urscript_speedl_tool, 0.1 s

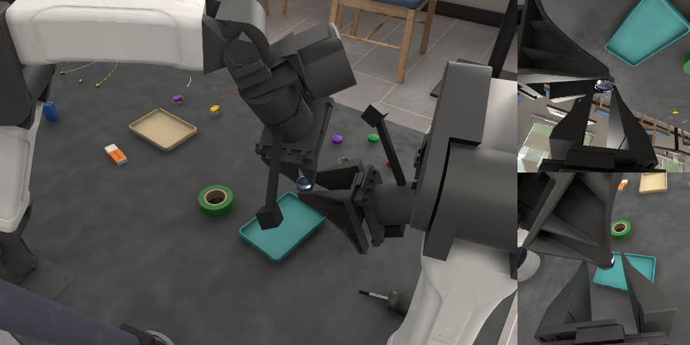R 57 445 458, -86 40 31, 37 7 93, 45. L 47 435 462, 35 85 40, -89 16 43, 23. Camera 580, -3 67 74, 100 4 0

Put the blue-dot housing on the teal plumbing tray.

speedl(in_tool([-0.037, 0.017, -0.091, -0.07, -0.01, 0.04]), a=5) # right
rq_move(103) # right
speedl(in_tool([0.027, 0.008, 0.034, 0.07, 0.03, 0.20]), a=5) # left
rq_move(193) # left
